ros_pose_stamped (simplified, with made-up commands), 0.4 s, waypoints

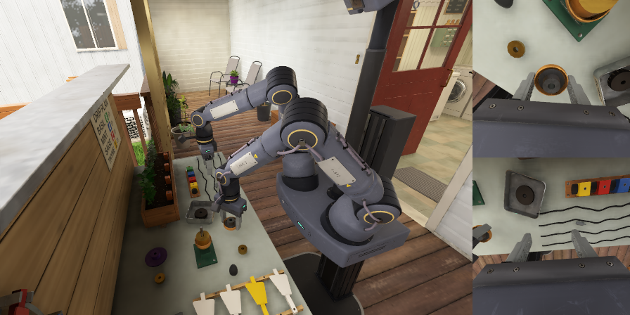R 452 -255 190, 0 0 -100, -1 -100 0, 71. L 421 -32 71, 1 0 -100, 62 -79 0, 56. Base. Camera 568 536 690, -26 -83 -50, -95 31 -3
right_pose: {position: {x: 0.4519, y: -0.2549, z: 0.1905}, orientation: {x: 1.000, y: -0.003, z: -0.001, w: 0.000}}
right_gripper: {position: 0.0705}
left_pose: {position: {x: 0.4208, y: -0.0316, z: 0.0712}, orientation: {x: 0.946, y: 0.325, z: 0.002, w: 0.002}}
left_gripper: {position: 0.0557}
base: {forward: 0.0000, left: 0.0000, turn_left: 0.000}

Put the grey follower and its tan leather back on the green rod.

right_pose: {position: {x: 0.4521, y: -0.2548, z: 0.1904}, orientation: {x: 1.000, y: -0.003, z: -0.001, w: 0.001}}
left_pose: {position: {x: 0.4724, y: -0.0110, z: 0.1528}, orientation: {x: 0.913, y: 0.407, z: -0.001, w: -0.001}}
left_gripper: {position: 0.0499}
